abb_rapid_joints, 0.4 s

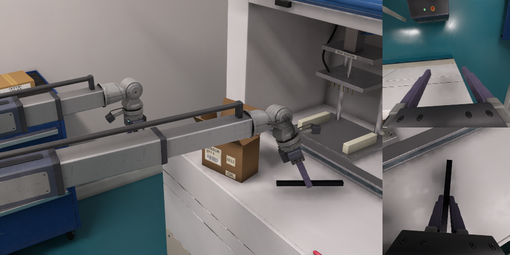R joints 6 232 232 -12 -67 -151, 997 -315 44, 36 -23 -90, -53 -85 0, 15. L joints 0 86 119 0 -90 0, 657 166 21, 0 0 -100, 0 100 0, 80. Torso joints 796. Camera 121 -1094 792, 46 77 -45, 85 -53 -2
T_ROB_R: MoveAbsJ [6.0,232.0,232.0,-11.8,-67.3,-151.4], vmax, fine, tool0;
T_ROB_R: g_MoveTo 14.6;
T_ROB_L: MoveAbsJ [-0.4,86.3,118.9,-0.1,-90.0,0.4], vmax, fine, tool0;
T_ROB_L: g_MoveTo 80.0;
Set_torso [795.6];

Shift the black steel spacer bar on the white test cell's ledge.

T_ROB_R: MoveAbsJ [7.8,226.6,226.6,-17.1,-70.8,-136.7], vmax, fine, tool0;
T_ROB_R: g_MoveTo 0.4;
